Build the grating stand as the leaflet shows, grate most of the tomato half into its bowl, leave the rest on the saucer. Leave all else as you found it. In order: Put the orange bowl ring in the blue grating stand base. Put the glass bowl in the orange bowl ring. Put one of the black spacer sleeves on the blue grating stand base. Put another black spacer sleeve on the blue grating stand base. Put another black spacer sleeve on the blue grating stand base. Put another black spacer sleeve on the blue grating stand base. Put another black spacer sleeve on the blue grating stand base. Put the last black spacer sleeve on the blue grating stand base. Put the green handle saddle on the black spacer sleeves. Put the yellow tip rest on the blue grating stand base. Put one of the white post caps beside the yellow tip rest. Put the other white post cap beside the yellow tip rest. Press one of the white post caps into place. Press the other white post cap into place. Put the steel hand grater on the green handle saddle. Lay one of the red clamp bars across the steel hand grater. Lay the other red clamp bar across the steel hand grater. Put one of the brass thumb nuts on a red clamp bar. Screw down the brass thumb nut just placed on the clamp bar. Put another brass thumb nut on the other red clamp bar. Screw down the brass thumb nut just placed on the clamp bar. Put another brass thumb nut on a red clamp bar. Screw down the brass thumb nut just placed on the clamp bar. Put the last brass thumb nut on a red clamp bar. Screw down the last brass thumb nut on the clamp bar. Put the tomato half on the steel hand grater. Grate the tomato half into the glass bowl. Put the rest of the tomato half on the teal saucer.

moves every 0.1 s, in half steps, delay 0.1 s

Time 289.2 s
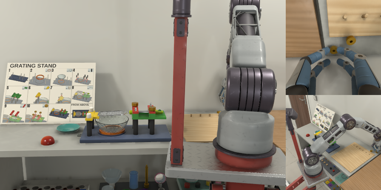C513 R611594631499599517400500495017t519484647i518517647m482517646r482484646e592481544

R496542502
R498534500
R500522500
hold
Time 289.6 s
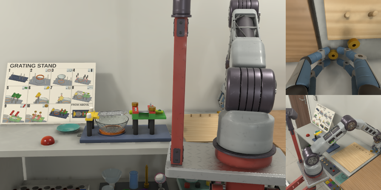C513 R610602631499599517400500495017t519484647i518517647m482517646r482484646e592485546

hold
Rt500502500i500498500m500499500r500501500
Rt500505500i500495500m500495500r500504500
hold
Rt500505500i500494500m500495500r500504500
Rt500505500i500494500m500495500r500505500
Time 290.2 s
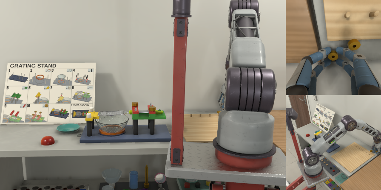C513 R610602631499599517400500495010t519488647i518514647m482513647r482486646e593485546

Rt500505500i500494500m500495500
Rt500505500i500494500m500495500r500505500
Rt500501499i500497499m500498499r500502499
Rt500504497i500493496m500493496r500507496
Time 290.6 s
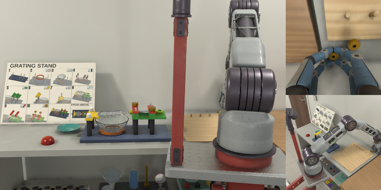C513 R610602631499599517400500495001t519492647i518509647m482510647r482489647e593485546

Rt500507496i500488494m500488494r500512494
R500498500t499508496i500488494m500487494r500513494
R496480498500498500500i500489495m500491496r500510496
R490460494500496500500t499507497m500491496
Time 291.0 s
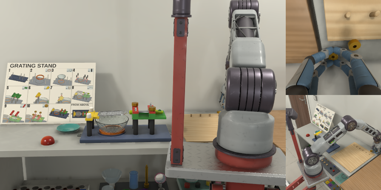C513 R610602631499599517400500495000t519494645i518506646m482506645r482493645e593485546

R469448479500488500500
R448448464498478500500
R426458447498472500500i500489495m500490496r500510496
R415468440498468500500
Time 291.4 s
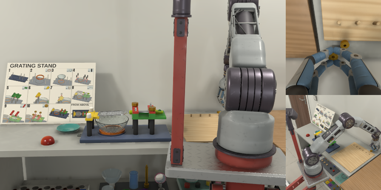C513 R604593627498599516401500487000t519494645i518506645m482506645r482493645e589477541

R409474436498464500500
R409476436498464500500
R411476434496464500500
R411476434496464500500
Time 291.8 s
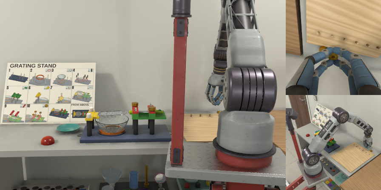C513 R587587615494599514407500464000t519494646i518506645m482506645r482493645e581466533

R409476436498464498500
R409476436498466498500
R409476436496466500500
R411476436496464500500
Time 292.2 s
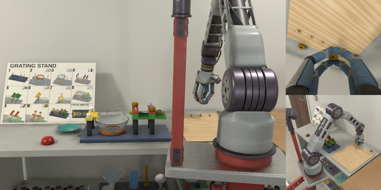C513 R568583601493599511419501442000t519494646i518506645m482506645r482493645e572457524

R409476436498464500500
R409476434498464500500
R411476436498464500500
R411476436498464498500
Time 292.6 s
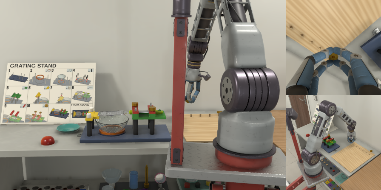C513 R550578588491599508435500424000t519494646i518506645m482506645r482493645e564451515

R409476436498466498500
R409476434498466498500
R409476436498466500500
R409476436498464500500
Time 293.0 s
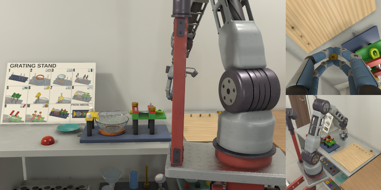C513 R529572573491600504459500409000t519494646i518506645m482506645r482493645e555445503

R411476436498464498500
R415478438498466498500
R434490453498474500500
R457500470498484500500
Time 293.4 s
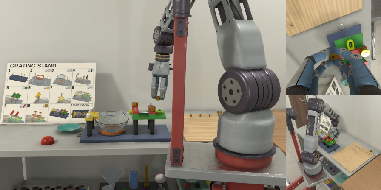C513 R514568562492600502479500402000t519494646i518506645m482506645r482493645e551444497

R479504485500492500500
R490504494500496500500
hold
hold
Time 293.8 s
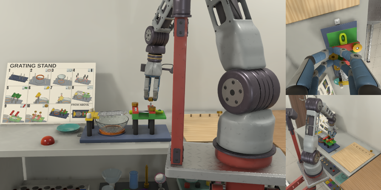C513 R508569557492600501487500401000t519494646i518506645m482506645r482493645e548444496

R500498500
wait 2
R500506500
R502512498
R502514498
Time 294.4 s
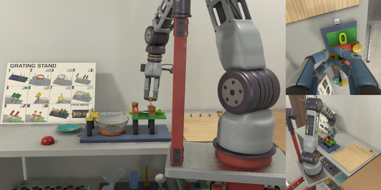C513 R508569557492600501487500401000t519494646i518506645m482506645r482493645e548444496

R502514498
R500514500
R500514500
R500508500
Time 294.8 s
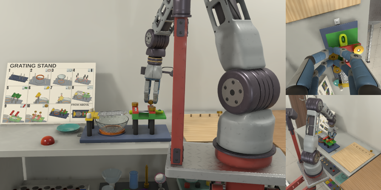C513 R508572557492600501487500401000t519494646i518506645m482506645r482493645e548445498

hold
hold
R500500500500544500500
R500500500498588498500
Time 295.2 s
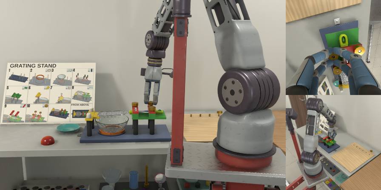C513 R508573557492600501488500401000t519494646i518506645m482506645r482494645e547445498

R498500500498612496500t500508497
R498502500498614496500
R498500500498616498500
R500500500496618498500i500488495m500489495r500510496
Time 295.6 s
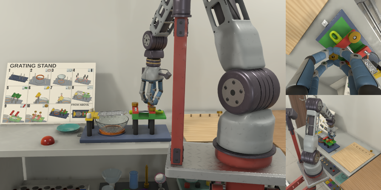C513 R508573557497600505421500438000t519494646i518506646m482506645r482494645e546445497

R500502500496620500500
R500502500496620500500
R500500500496620500500
R498502502496620502500
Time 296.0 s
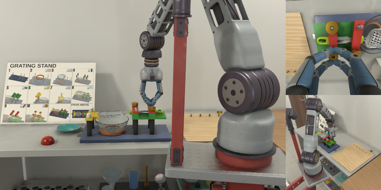C513 R508573557500600504400500506000t519494646i518506646m482506645r482494645e545445498

R500502502496620502500
R500500502496620504500t499509496
R500500500498620504500
R500500500498620502500
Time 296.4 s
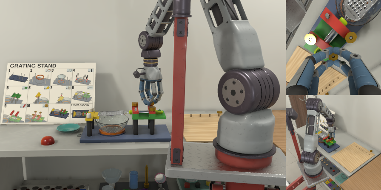C513 R508573557501600500437501578000t519494646i518506646m482506645r482494645e544446499

R500502500498620502500
R500502500500620500500
R500500500500620500500
R498500500500618500500
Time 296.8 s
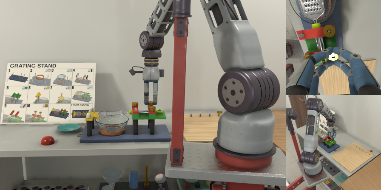C513 R508573557501600499515500599000t519494646i518506646m482506645r482494645e544446499

R498500500500620500500
R498502500500620500500
R500502500500620500500
R500500500502620500500
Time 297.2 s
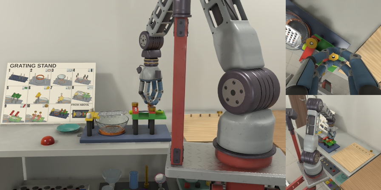C513 R508573557501600499583500555000t519494646i518506646m482506645r482494645e544446499

R498500500502620500500
R498500500500618500500
R500502502500618500500
R500502502500616500500
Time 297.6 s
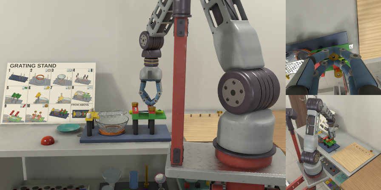C513 R508573557500600500597500476000t519494646i518506646m482506645r482494645e544446499

R498500500500584500500
hold
R498500500500508500500
hold
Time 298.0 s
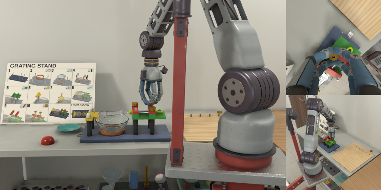C513 R508573557500600499568499427000t519494646i518506646m482506645r482494645e544446499

hold
Rt500508496i500489494r500509496
R500502502500490500500t500502498i500496497m500496498r500503498
R500502502500450500500t500494500i500505500m500505501r500494501
R500500500502408500500t499490500i500510500m500510501r500490501
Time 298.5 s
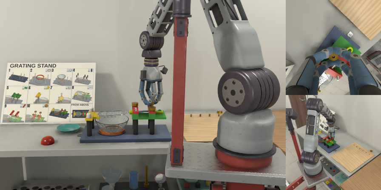C513 R508573557500600499569499428000t519494646i518506646m482506645r482494645e544446499

R500500500502384500500t499491501i500509501m500511502
R500500500500378500500i500507501m500510501r500494501
R500502502500378500500i500503501m500504501
R500500500500378500500t500499500
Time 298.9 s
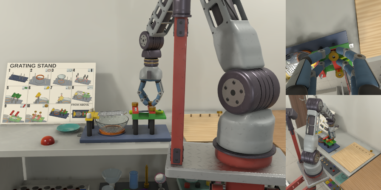C513 R507573557500600500600500491014t518485646i518516647m482516647r482485646e544446499

R500500500500378500500m500499500
R500500500500378500500
R500500500500378500500
R500500500500378500500
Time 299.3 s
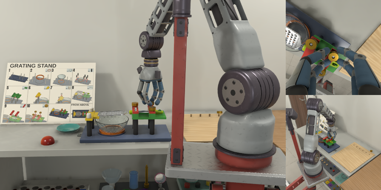C513 R507573557501600499572500569016t518484646i518517647m482517647r482484646e544446500

R500500500500378500500
R500500500500378500500
R500500500500380500500
R500500500500380500500
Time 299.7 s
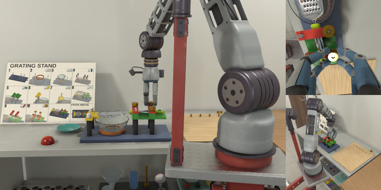C513 R508573557501600500485500599017t518484646i518517647m482517647r482484646e544446499

R500500500500378500500
R500500500500378500500
R500500500500378500500
R500500500500378500500
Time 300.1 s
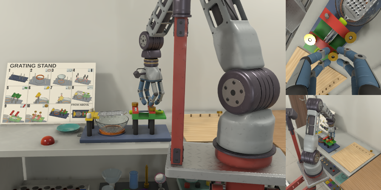C513 R507573557501600500423500563017t518484646i518517647m482517647r482484646e544446499

R500500500500378500500
R500500500500378500500
R500500500500378500500
R500500500500378500500
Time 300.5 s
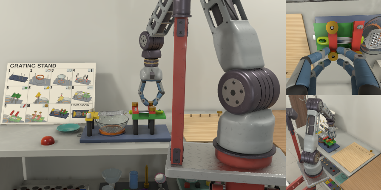C513 R507573557500600500401500484017t518484646i518517647m482517647r482484646e544446499

R500500500500378500500
R500500500500380500500
R500500500500380500500
R500500500500378500500
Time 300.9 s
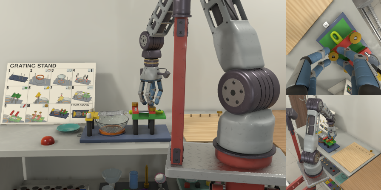C513 R507573557500600500447500415017t518484646i518517647m482517647r482484646e544446499

R500500500500378500500
R500500500500386500500
R500500500500426500500
R500500500502468500500
